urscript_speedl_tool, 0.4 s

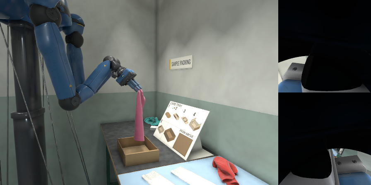R -12 73 948, 71 69 -12, 68 -72 -11, 3. L 2 75 1044, 71 69 -11, -68 72 12, 3. Base. Camera 462, 0 10 100, 100 1 0

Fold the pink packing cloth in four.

speedl(in_tool([-0.001, 0.008, 0.011, 0.03, 0.09, -0.11]), a=5) # right
rq_move(245) # right
speedl(in_tool([0.003, 0.000, 0.002, -0.03, -0.09, -0.11]), a=5) # left
rq_move(246) # left
set_base([0.000, 0.000, 0.000])
